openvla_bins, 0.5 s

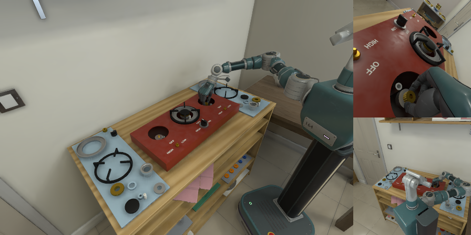R 197 -96 1183, 4 79 61, -73 44 -53, 11, tips 14 30 124, 16 65 126, 7 45 69, -10 42 62, -21 41 56. Base. Camera 1558, -4 -79 -61

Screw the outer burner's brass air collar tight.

128 128 128 128 128 128 40 118 121 129 135 135 129 128 128 128 128 128 128 128 128 128 128 128 128
